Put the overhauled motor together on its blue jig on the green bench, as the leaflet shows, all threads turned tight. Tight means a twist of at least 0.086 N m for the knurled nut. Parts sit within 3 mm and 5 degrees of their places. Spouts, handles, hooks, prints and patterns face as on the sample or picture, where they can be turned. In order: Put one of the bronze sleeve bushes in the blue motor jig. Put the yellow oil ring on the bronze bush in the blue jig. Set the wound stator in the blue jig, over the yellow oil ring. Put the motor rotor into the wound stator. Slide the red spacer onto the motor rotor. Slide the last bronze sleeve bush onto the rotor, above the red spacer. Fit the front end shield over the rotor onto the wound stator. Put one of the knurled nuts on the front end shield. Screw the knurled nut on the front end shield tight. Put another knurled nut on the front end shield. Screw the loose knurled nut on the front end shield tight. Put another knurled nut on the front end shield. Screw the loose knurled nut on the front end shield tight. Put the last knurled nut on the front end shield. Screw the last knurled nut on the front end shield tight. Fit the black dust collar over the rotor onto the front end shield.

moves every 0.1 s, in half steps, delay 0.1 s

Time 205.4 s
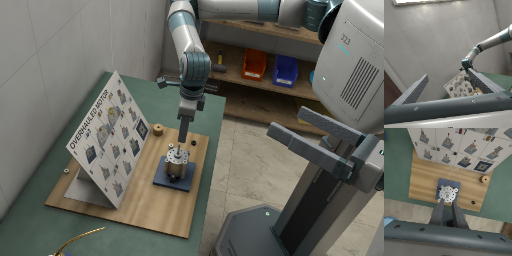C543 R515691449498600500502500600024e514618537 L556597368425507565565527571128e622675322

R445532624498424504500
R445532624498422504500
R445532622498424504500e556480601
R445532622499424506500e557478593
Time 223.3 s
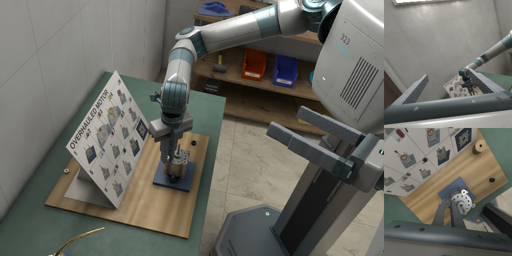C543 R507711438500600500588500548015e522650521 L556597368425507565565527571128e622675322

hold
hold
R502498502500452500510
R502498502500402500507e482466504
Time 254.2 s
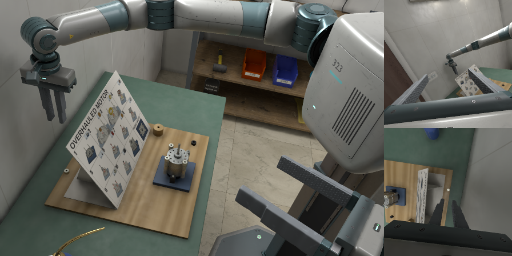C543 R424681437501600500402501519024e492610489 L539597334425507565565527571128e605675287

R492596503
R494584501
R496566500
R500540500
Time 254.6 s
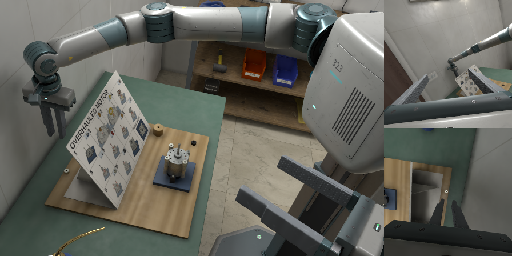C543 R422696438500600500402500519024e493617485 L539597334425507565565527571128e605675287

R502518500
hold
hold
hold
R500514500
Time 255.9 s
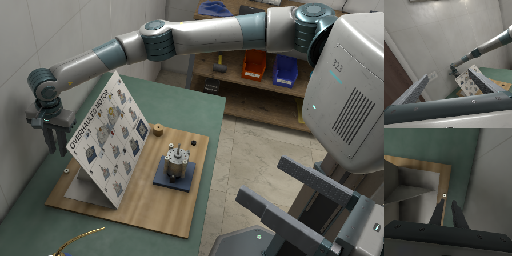C543 R421716437500600500402500519024e494628476 L539597334425507565565527571128e605675287

R516554499
R522546498
R522542498
R518538500
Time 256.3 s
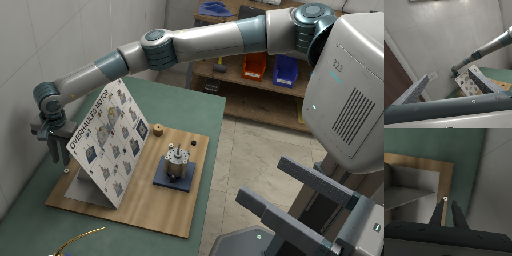C543 R423726437500600500402500519024e496633475 L539597334425507565565527571128e605675287

R512534499
R506528499
R506526499
R504526500
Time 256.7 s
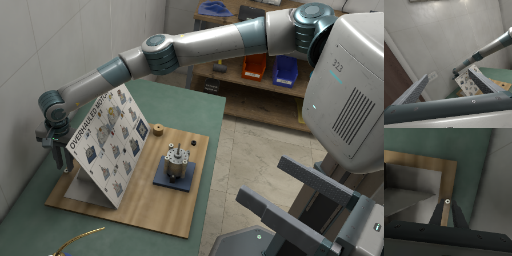C543 R424732437500600500402500519024e497636473 L539597334425507565565527571128e605675287

R504522500
R502514502
hold
hold
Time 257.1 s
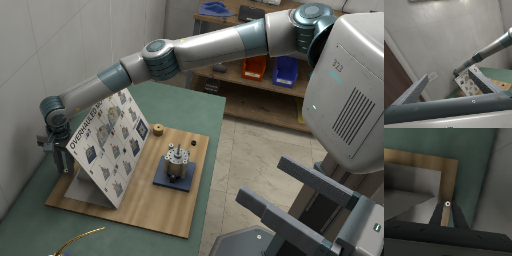C543 R424736437500600500402500519024e497638471 L539597334425507565565527571128e605675287

hold
hold
hold
R504496500
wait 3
R504496502500500500475
hold
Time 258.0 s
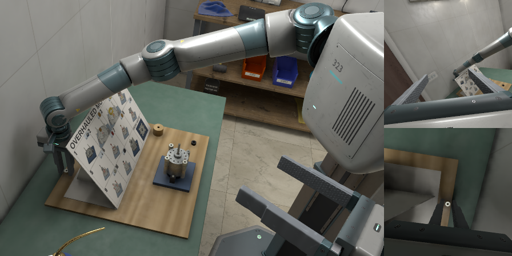C543 R425736437500600500402500519015e497638471 L539597334425507565565527571128e605675287

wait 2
R504496500
R504484500
R500472502
R492456505
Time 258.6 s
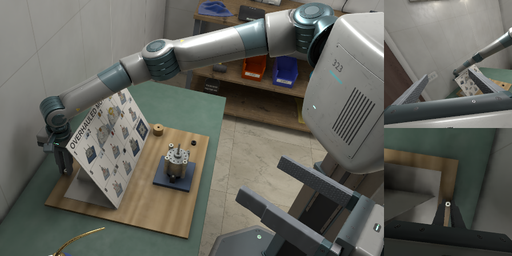C543 R425734437500600500402500519015e497637472 L539597334425507565565527571128e605675287

R484448505
R482436504
R486428503
R492414503
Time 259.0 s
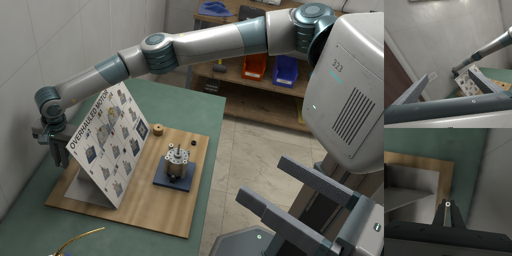C543 R421725437500600500402500519015e495632473 L539597334425507565565527571128e605675287

R498408502
R502402502
R504400502500498498500
R506390501500488498500
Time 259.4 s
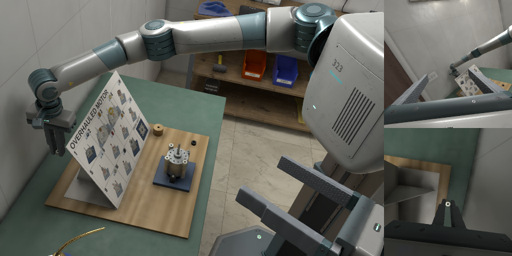C543 R421709437500600500402500519015e493623480 L539597334425507565565527571128e605675287

R508380499500478498500
R512370499500466500500
R516364499500458500500
R522362498500450500500
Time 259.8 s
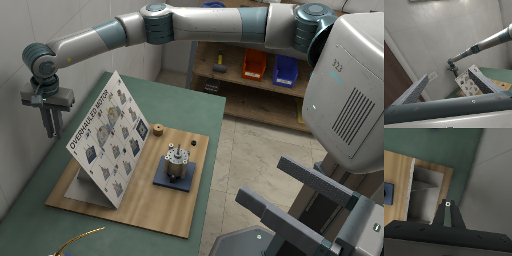C543 R422688437499600500400499502015e492613486 L539597334425507565565527571128e605675287

R532366497500444498500
R560390496500428498500
R590420496500414498500
R618458495500404498500
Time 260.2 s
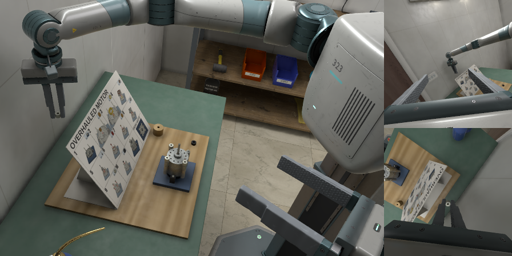C543 R430669436499600500407499463015e493604495 L539597334425507565565527571128e605675287

R632486496500402498500
R641510501500402498500
R641522505500404496500
R640532511500406496500
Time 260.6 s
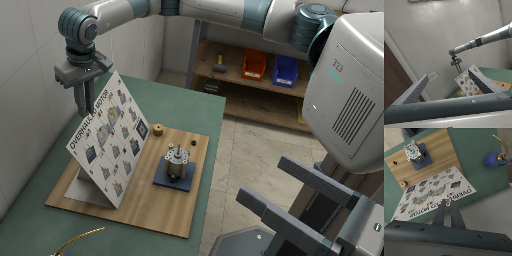C543 R452668436499600500442499418015e498604509 L539597334425507566565527571128e605675287

R636538516500408496500
R637544522500410498500
R635546524500410498500e533516555
R635548526500412498500e533514551
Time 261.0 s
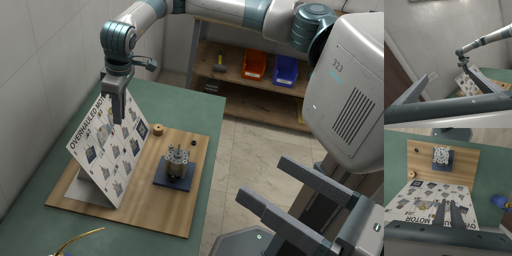C543 R475675440499600500492500400015e504608520 L539597334425507566565527571128e605675287

R633548526502412498500e530514545
R633548526502412498500e530518543
R631548524500412498500e530520537
R629548524500414498500e527520534
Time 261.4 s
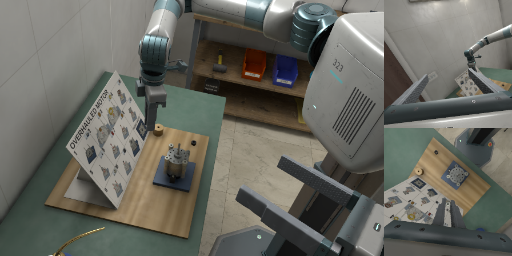C543 R497683444499600500543501410015e510610528 L539597334425507565565527571128e605675288

R627548524500416498500
R619552523500422498500
R608558522500428498500
R586568516500444498500
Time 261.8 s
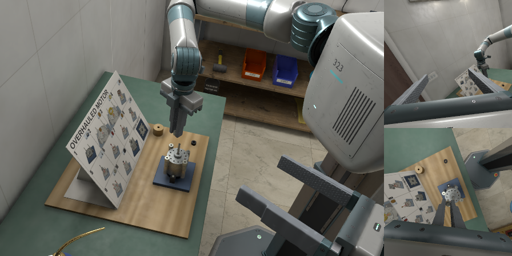C543 R517692448500600500580500440015e514614532 L539597334425507565565527571128e605675288

R563574512500458500500
R537568507500476500500
R520556504500488500500
R506534501
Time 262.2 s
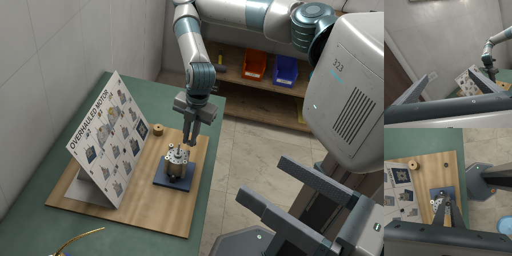C543 R525704450500600500590500456015e516621533 L539597334425507565565527571128e605675288

hold
hold
hold
hold
hold
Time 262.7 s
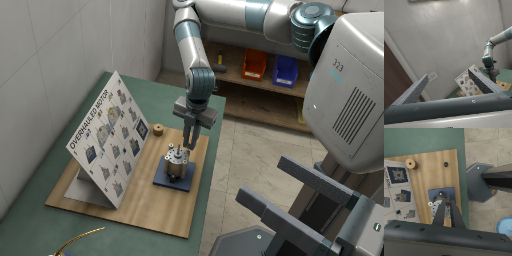C543 R525706450500600500590500456015e516622533 L539597334425507565565527571128e605675288

hold
hold
R502498498
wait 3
R502504500
R502510500
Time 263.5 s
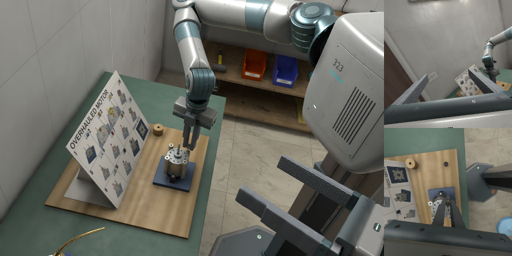C543 R525706450500600500590500456015e516622532 L539597334425507565565527571128e605675288

R502516502
R502516502
R502516500
R502514500
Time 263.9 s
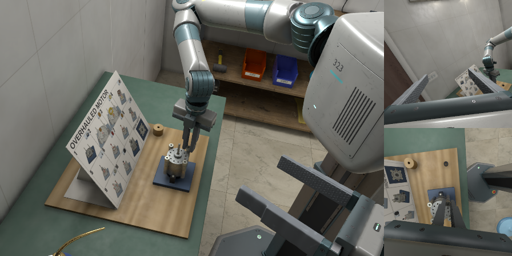C543 R525709450500600500590500456015e516624532 L539597334425507565565527571128e605675288

hold
hold
hold
hold
R502504500500548500500e500504498
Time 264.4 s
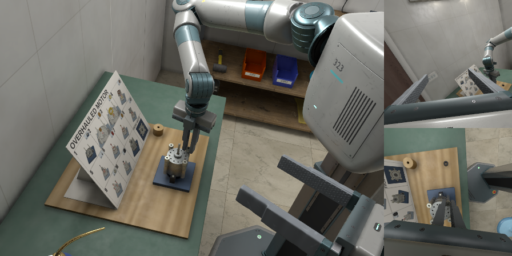C543 R525710450500600500590500456015e516624532 L539597334425507565565527571128e605675288

R502504500500598500500
R502504500500636500500
R502504498500648500500
R502504498500652500500
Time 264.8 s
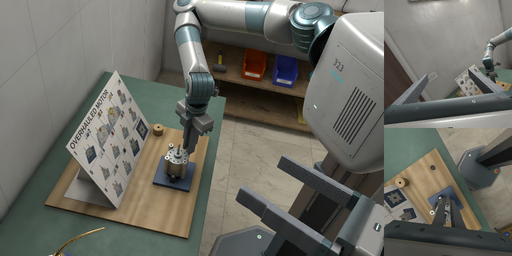C543 R525710450500600500545500411015e518627533 L539597334425507565565527571128e605675288

R502504498500652500500
R502504498500652500500e512526503
R502504498500652500500
R502504498500652500500
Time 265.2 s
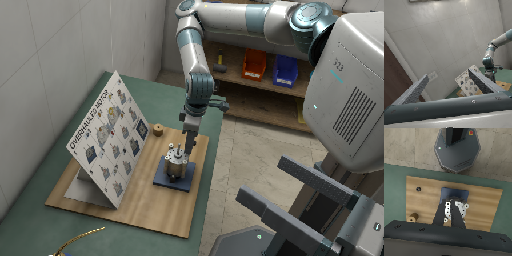C543 R525710450500600500460500409015e520631533 L539597334425507565565527571128e605675288

R502504498500652500500
R502504498500652500500
R500504498500652500500e512526499
R500504498500652500500
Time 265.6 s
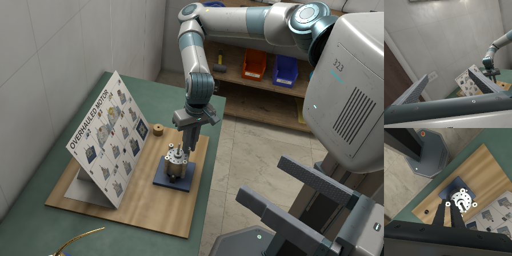C543 R525710450500600500404500473015e523636534 L539597334425507565565527571128e605675288

R500504498500652500500
R500504500500652500500
R500504500500652500500
R500504500500652500500e516528499
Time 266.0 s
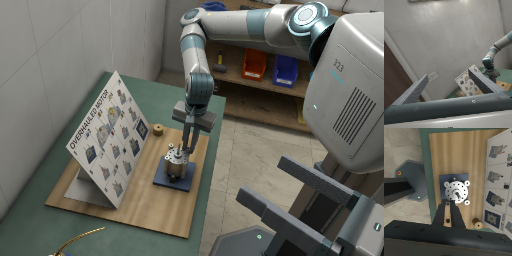C543 R525710450500600500418500558015e526640534 L539597334425507565565527571128e605675288

R500504500500652500500
R500504500500652500500
R500504500500652500500
R502504500500652500500
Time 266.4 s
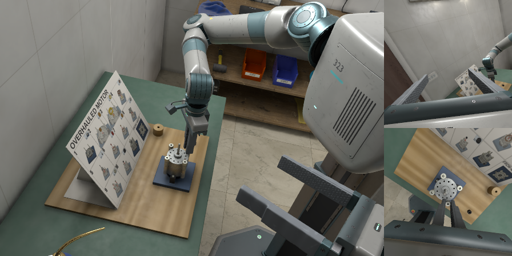C543 R525710450500600500493500600015e529645534 L539597334425507565565527571128e605675287

R502504500500652500500e522532496
R502504500500652500500
R502504500500644500500
R502504500500602502500
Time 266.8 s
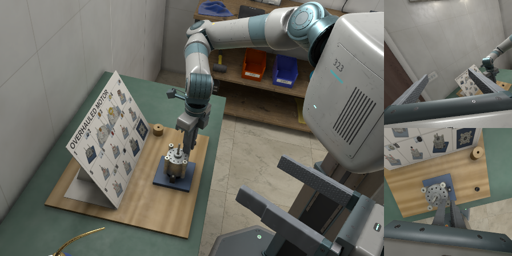C543 R525710450500600500572500569015e532650534 L539597334425507565565527571128e605675288

R502504500500556502500
hold
hold
hold
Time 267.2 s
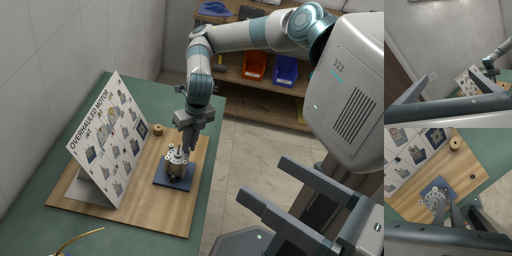C543 R525710450500600500587500550015e534652533 L539597334425507565565527571128e605675288

hold
R502498500500500500500
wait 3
R502500500500450500510
R502502498500402500508
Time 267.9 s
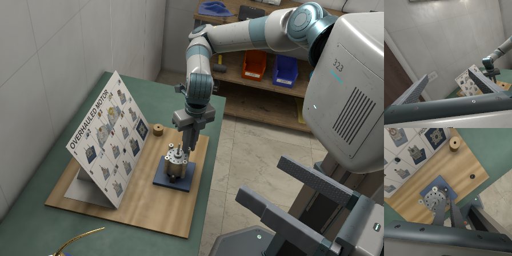C543 R525710450500600500584500555020e534652533 L539597334425507565565527571128e605675288

R502504498500364500500
R502502498500354500500
R502500502500350500500
R502498502498350500500e476460504
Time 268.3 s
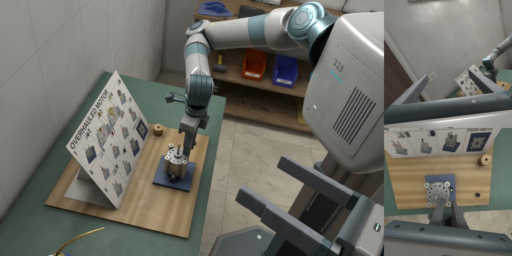C543 R525711449500600501517499599023e530647534 L539597334425507565565527571128e605675288

R502498502500350500500
R502498500500350500500
R502498500500350498500
R502498500500350498500
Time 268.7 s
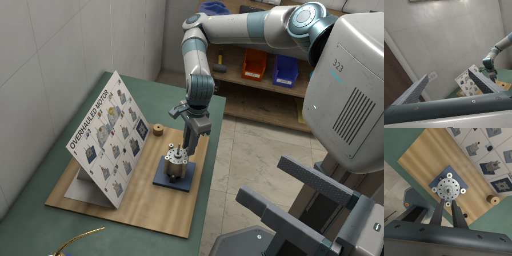C543 R525711450500600501435499576023e526642534 L539597334425507565565527571128e605675287

R502498500500350498500
R502498500500348500500e480468498
R502498500500348500500
R502498500500350500500
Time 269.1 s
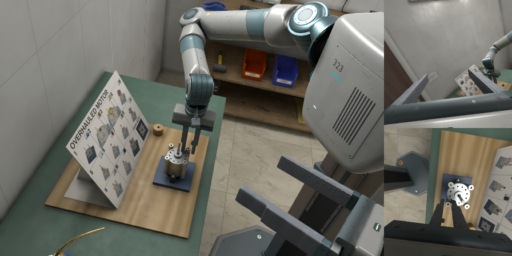C543 R525711449500600500400500497023e523637534 L539597334425507565565527571128e605675288

R502498500500350500500
R502498500500350500500
R502498502500350498500
R502498502500350498500e483472494
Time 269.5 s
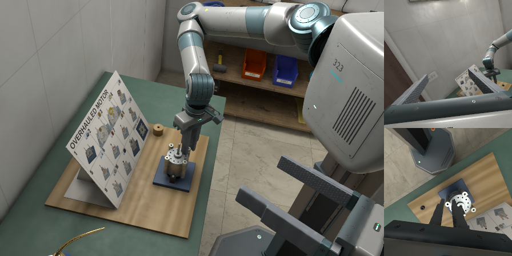C543 R525711449500600500439500421023e521633533 L539597334425507565565527571128e605675288

R502498502500350500500
R502498500500350500500
R502500500500350500500
R502500500500350500500e481472488
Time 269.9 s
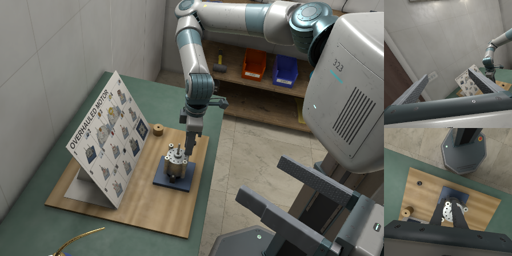C543 R525711450500600500522500403023e519629533 L539597334425507565565527571128e605675288

R502498500500350500500
R502498500500358500500
R502498500500398500500
hold
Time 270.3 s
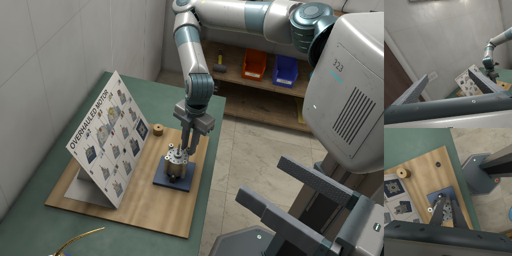C543 R525711449500600500586500449023e516624532 L539597334425507565565527571128e605675288

R502498502500482500500
hold
R502498500
hold
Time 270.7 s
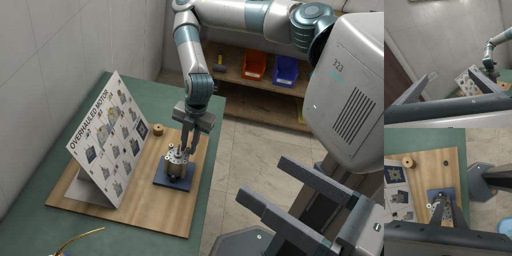C543 R525711450500600500590500456023e516624532 L539597334425507565565527571128e605675288

R502498500500526502489
R502498500500572500500
R502498500500616500500
R502498500500640500500
R502498500500648500500
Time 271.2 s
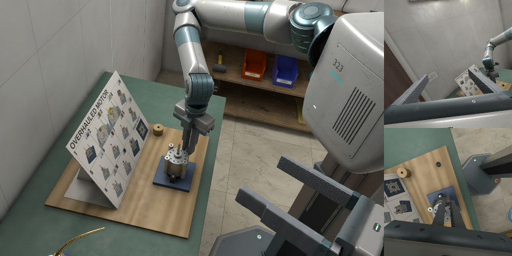C543 R525711450500600500563500422015e518627532 L539597334425507565565527571128e605675288

R502498500500650500500e510520501
R504498500500652500500
R504498500500652500500
R504498500500650500500
